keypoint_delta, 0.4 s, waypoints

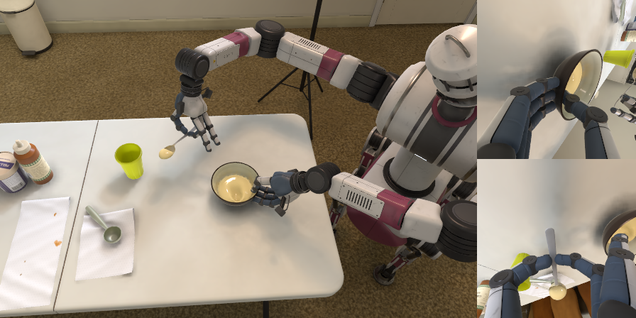R -140 841 737, -11 96 -27, 85 -5 -52, 3, tips 0 -16 128, 23 91 138, 0 5 131, -23 90 138. L 76 911 575, -66 71 26, -66 -70 26, 2, tips 0 12 145, 23 -4 145, 0 -8 146, -23 -6 146. Camera 967, 1 79 61, 100 -2 0

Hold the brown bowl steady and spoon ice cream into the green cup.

R406486490487502546473507543t500504497i500505496m500495497r500500501 L501500500501502498495495501t500487494i500506497m500512494r500506498
